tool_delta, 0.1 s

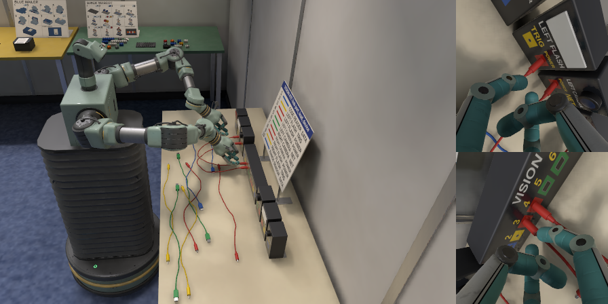R 88 1059 1346, 67 73 8, -73 68 -8, 24, tips 0 28 103, 13 8 147, -14 8 147. L 35 1046 1562, 68 73 9, 72 -68 9, 23, tips 0 -29 102, 13 -7 146, -13 -8 147. Base. Camera 1127, 2 60 80, 100 -4 0

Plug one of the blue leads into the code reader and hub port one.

R505500461500511512499t500500499i500500500m501500499 L514503466500510489499t500501501i500500500m499500500 B500500500
